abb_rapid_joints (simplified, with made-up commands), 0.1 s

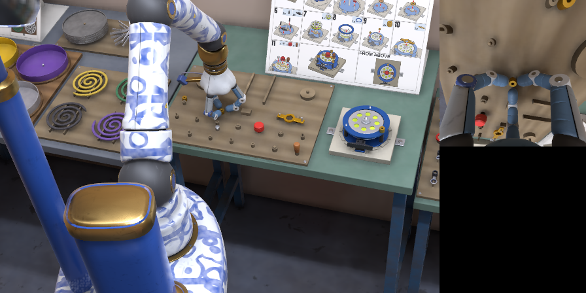R joints 2 42 -13 101 14 38 7, 528 -98 7, 1 0 -100, 86 -50 1, 19, tips 0 -17 132, 15 8 132, -15 9 132. Torso joints 512. Base. Camera -878 -301 1317, 69 11 -71, 5 -99 -10
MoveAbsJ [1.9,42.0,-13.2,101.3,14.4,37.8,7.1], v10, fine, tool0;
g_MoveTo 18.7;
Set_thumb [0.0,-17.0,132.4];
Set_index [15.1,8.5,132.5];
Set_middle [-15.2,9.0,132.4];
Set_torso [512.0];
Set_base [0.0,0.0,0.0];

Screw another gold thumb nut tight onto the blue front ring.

MoveAbsJ [2.0,42.4,-13.1,101.3,14.5,37.4,7.0], v20, fine, tool0;
g_MoveTo 10.8;
Set_thumb [0.0,-13.0,132.4];
Set_index [11.8,6.5,132.9];
Set_middle [-11.2,6.0,132.4];
Set_base [0.1,-0.1,0.0];
